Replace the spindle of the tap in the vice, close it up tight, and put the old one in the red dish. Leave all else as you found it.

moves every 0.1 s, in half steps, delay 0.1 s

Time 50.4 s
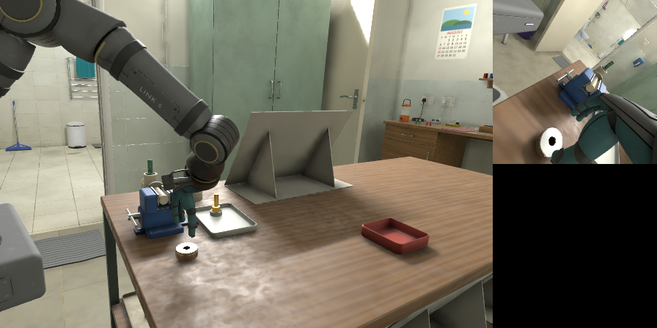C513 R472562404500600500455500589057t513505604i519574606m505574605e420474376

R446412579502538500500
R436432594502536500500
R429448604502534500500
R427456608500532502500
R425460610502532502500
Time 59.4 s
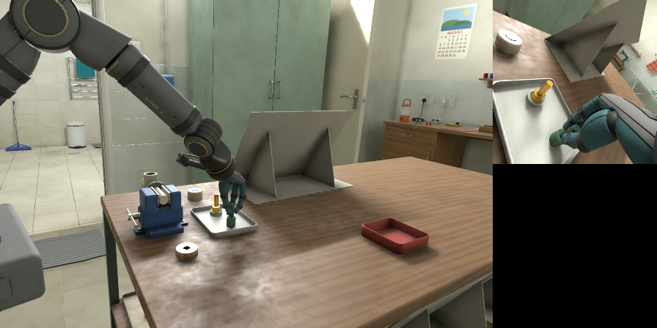C513 R495575436500600500564500577003t512529605i520544606m505546605e425481386

Rt500499500i500502500m500502500
Rt501499500i500503500m500502500
Rt501498500i500503500m500503500
Rt501495499i499507499m500506500
Rt501490500i499513500m500511501
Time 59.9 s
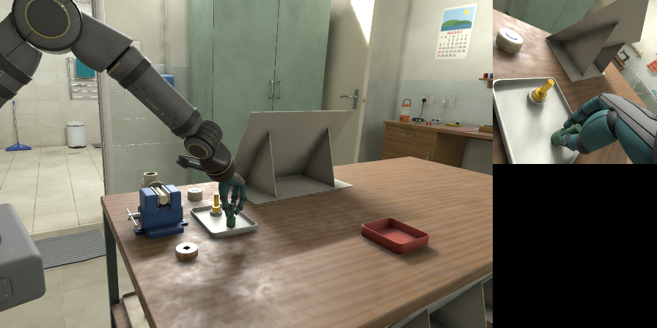C513 R495576436500600500563500577012t512525605i520548606m505550605e425481386

Rt500490500i500513500m500511501
Rt500494500i501510500m500508500
Rt500498500
hold
hold
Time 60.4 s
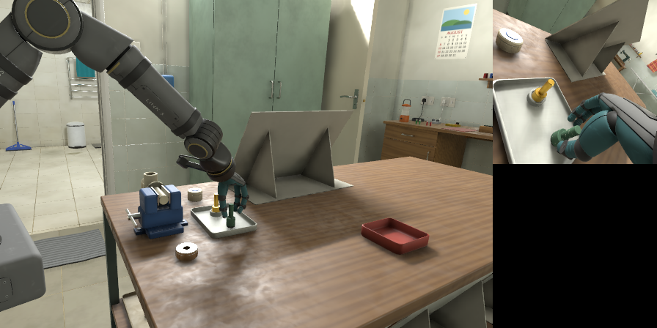C513 R495576436500600500563500577032t512516605i520562605m505561605e425481386

Rt500501500
R500498498
R500490498
R500476496500498500500
R500452496500494500500
R496432502500492500500
R483424524500488500500
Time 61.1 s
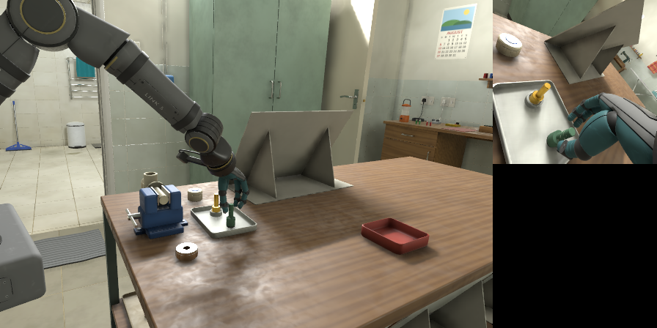C513 R495568436500600500561500579032t512517605i520562605m505561605e422479386

R467428547500488500500
R452450567500486500500
R446470577500488500500
R454486565500490500500
R467492549
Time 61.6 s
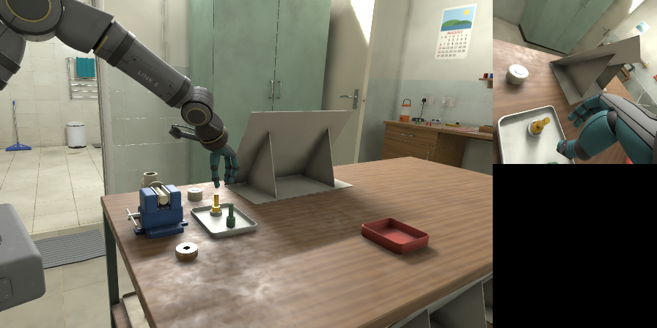C513 R487560448500600500555500584032t512517605i520562605m505561605e416476389

R479496527
hold
hold
hold
hold
hold
